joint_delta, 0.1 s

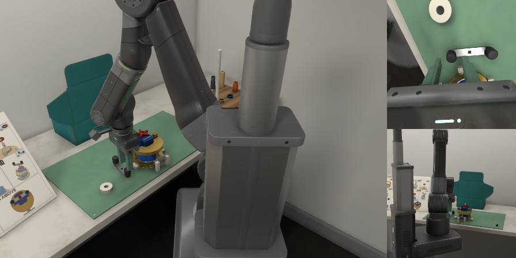R joints -66 36 112 0 32 116, 270 305 58, 0 1 -100, 77 64 1, 38. Torso joints 419. Base. Camera -548 95 703, 85 -1 -53, 0 -100 2

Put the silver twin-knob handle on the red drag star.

R499522501497479506500 B500500500
